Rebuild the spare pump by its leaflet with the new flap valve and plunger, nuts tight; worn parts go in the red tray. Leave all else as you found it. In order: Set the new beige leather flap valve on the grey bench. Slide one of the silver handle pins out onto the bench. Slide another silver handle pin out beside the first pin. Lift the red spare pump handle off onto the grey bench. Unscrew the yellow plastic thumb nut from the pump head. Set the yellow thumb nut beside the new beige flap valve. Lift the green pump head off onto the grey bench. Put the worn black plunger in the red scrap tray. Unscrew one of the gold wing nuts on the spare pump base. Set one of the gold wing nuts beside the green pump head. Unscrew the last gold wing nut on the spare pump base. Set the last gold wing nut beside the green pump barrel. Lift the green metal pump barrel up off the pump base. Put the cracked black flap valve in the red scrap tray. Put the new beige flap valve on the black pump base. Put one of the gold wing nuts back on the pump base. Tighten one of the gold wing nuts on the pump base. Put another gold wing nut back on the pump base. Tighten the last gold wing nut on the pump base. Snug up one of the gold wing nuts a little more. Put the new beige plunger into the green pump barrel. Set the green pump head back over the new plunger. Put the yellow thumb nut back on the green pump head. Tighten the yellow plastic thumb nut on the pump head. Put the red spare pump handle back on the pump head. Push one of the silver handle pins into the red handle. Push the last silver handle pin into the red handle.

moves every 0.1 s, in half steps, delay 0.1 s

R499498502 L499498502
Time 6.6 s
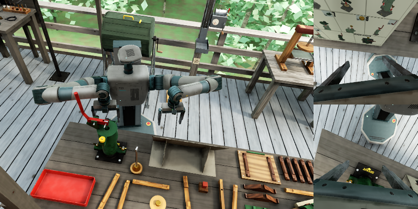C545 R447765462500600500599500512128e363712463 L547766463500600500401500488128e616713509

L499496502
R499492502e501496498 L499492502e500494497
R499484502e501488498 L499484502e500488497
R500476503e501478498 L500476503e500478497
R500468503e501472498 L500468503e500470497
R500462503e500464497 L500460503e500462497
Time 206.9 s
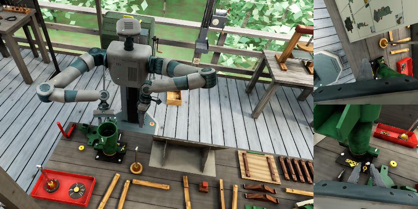C545 R442787447506570429400500492035e355729487 L501761450490594467473466410000e590677477

R499534489
R501528490
R501520493e502512501
R500512497e506504500
hold
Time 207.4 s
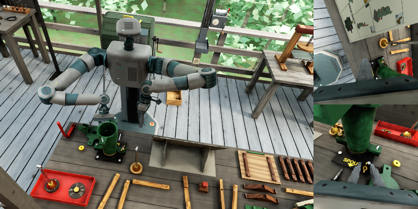C545 R442794444506569428400500492035e355734487 L501761450490594467473466410000e590677477

hold
R500498503500500500466
hold
hold
hold
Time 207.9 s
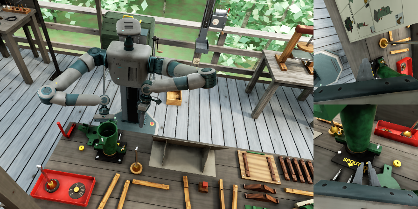C545 R442795444505569428400500492017e355734487 L501761450490594467473466410000e590677477

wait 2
R499480502
R498458499
R492436491
R484426481e481438507
R475422468
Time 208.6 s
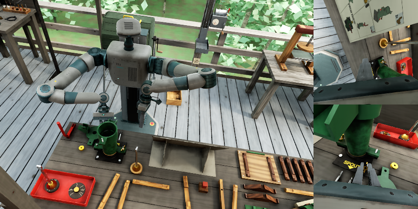C545 R441788443505569428400500492016e354730487 L501761450490594467473466410000e590677477

R470422458
R470434450
R473448445
R481470446
R486484449e496486505
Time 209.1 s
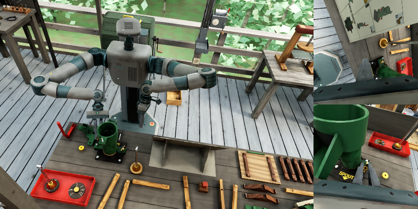C545 R435774433505569428400500492016e349718490 L501761450490594467473466410000e590677477

R490500462
R494506476
R498506490
hold
hold
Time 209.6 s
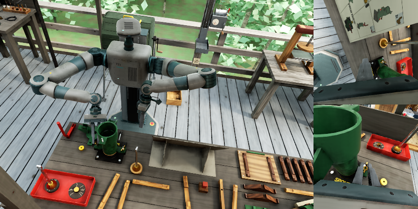C545 R434774426505569428400500492016e348717491 L501761450490594467473466410000e590677477

hold
R502500501
R502504501500500503500
R502508501
R502512501
R500512500
R499512502
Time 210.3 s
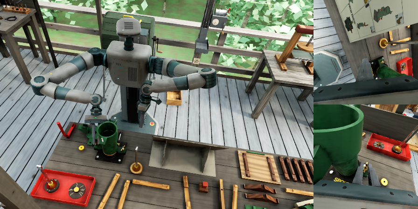C545 R434776426504569428400499492016e349718490 L501761450490594467473466410000e590677477

R500512503
R500512503
R500512503
R499512502
R500510503
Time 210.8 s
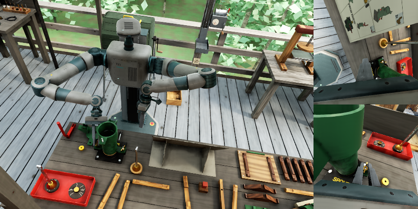C545 R434779426505569428400499492016e349720490 L501761450490594467473466410000e590677477

R500506503
hold
hold
R500498503500500500500
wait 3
R502498501500500500516
hold
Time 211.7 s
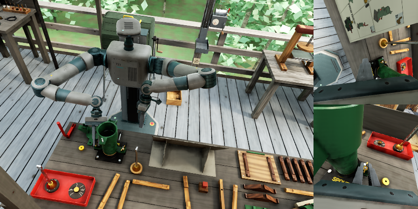C545 R434780426505569428400499492016e349721490 L501761450490594467473466410000e590677477

hold
R499498502
R499494502
R499478507
R501462508500498503500
R499458510501490511500
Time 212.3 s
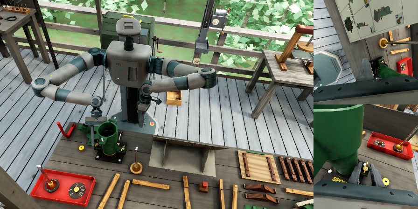C545 R434779426505569428400499492032e349721490 L501761450490594467473466410000e590677477

R496464507499480523500
R493478505498466538500e506448500
R489488501498456551500e506446500
R486492501496448563500e508438499
R484494500495442570468e514436499
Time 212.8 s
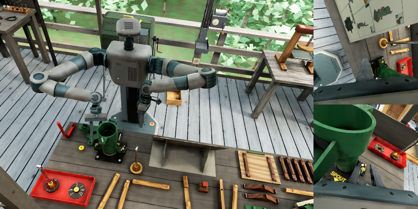C545 R433773427503569428405479475032e349711490 L501761450490594467473466410000e590677477

R483494501495436575500e516434500
R482496500496436578500e518434500
R482498500495438575500e517440502
R482500500495442570500e516444503
R486500501497448561500
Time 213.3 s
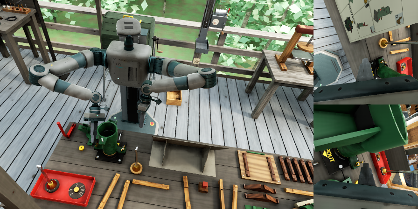C545 R430772426499567425451435442000e352697491 L501761450490594467473466410000e590677477

R486500501498456551500
R490508502498468536500
R493518502499480523500
R497528503499490513500
R500530506
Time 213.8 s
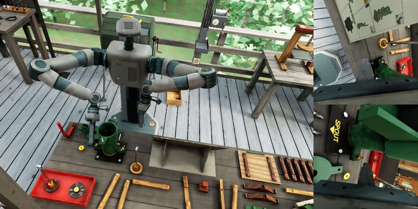C545 R427774426499564423496424436000e354690491 L501761450490594467473466410000e590677477

R505520525e508514491
R514508544e511506491
R534500546e531502479
R553498530e550504467
R562500508e560504462
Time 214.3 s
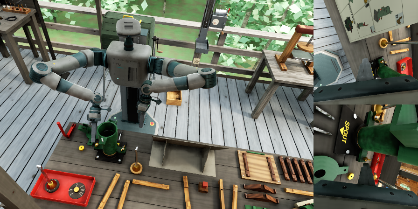C545 R429778431499564423499423436000e357692489 L501761450490594467473466410000e590677477

R562500493e560506465
R543500471e542506476
R525498456e525502487
R506500444e510502495
R493500441
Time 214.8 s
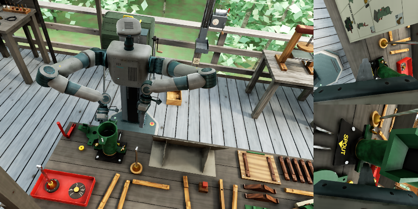C545 R440778429498564424499423436000e367693482 L501761450490594467473466410000e590677477

R478500449
R458502466
R440500490
R432498505e440498535
R441498525e451498532
